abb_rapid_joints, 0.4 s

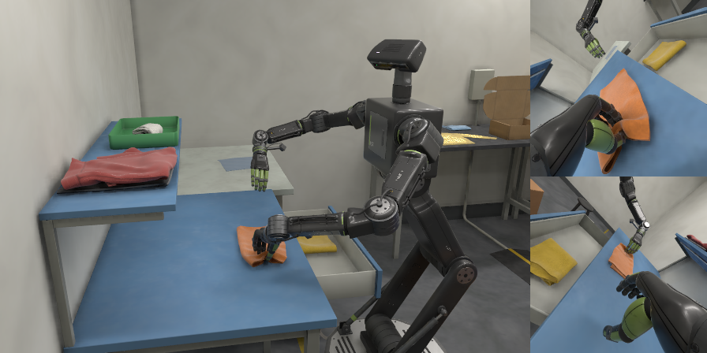R joints 55 63 -65 79 -56 66 89, 478 -308 914, 15 16 -98, 2 99 17, 67, tips 15 6 124, 21 88 125, 4 88 125, -13 88 122, -27 89 109. L joints 48 39 -59 69 110 -60 -90, 525 163 839, 16 -23 -96, 4 97 -23, 10, tips 16 -37 123, 21 -62 125, 4 -63 125, -12 -58 122, -27 -60 109. Torso joints 468. Base. Camera 725 1529 1574, -13 -94 -31, -99 15 -1
T_ROB_R: MoveAbsJ [55.2,63.2,-65.3,79.5,-56.3,65.8,88.5], vmax, fine, tool0;
T_ROB_R: g_MoveTo 67.2;
T_ROB_R: Set_thumb [14.8,5.6,124.4];
T_ROB_R: Set_index [21.0,87.6,125.3];
T_ROB_R: Set_middle [3.9,88.1,125.4];
T_ROB_R: Set_ring [-12.7,88.4,122.1];
T_ROB_R: Set_little [-27.4,88.9,109.3];
T_ROB_L: MoveAbsJ [48.4,39.2,-58.9,68.6,110.4,-60.0,-89.5], vmax, fine, tool0;
T_ROB_L: g_MoveTo 10.4;
T_ROB_L: Set_thumb [15.5,-37.4,123.4];
T_ROB_L: Set_index [20.7,-62.4,125.4];
T_ROB_L: Set_middle [4.0,-63.3,125.1];
T_ROB_L: Set_ring [-12.5,-58.5,121.8];
T_ROB_L: Set_little [-27.4,-60.3,109.2];
Set_torso [468.5];
Set_base [0.0,0.0,0.0];

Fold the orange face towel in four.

T_ROB_R: g_MoveTo 67.1;
T_ROB_R: Set_thumb [14.9,5.9,124.4];
T_ROB_R: Set_index [21.0,87.3,125.3];
T_ROB_R: Set_middle [4.0,88.3,125.4];
T_ROB_R: Set_ring [-12.7,88.7,122.1];
T_ROB_R: Set_little [-27.7,91.0,109.2];
T_ROB_L: MoveAbsJ [48.6,39.1,-59.0,68.9,110.2,-59.9,-88.9], vmax, fine, tool0;
T_ROB_L: g_MoveTo 0.4;
T_ROB_L: Set_thumb [16.5,-46.3,120.8];
T_ROB_L: Set_index [20.7,-55.2,123.4];
T_ROB_L: Set_middle [4.0,-60.3,124.1];
T_ROB_L: Set_ring [-12.5,-57.5,121.8];
T_ROB_L: Set_little [-27.4,-59.3,109.2];
Set_base [-0.1,0.1,0.0];
